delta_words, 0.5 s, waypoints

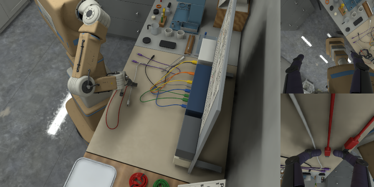R -110 1175 885, 11 87 47, -97 -1 23, 28, tips 0 -22 130, 0 22 131. L -208 621 1438, 0 100 0, 57 0 -82, 126, tips 0 75 146, 0 -74 147. Base. Camera 1177, -2 82 57, 100 3 0

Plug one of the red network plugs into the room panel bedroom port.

R down 6 away 4 close 10t500505500i500495500 L away 1 tipaway 0 B500500500
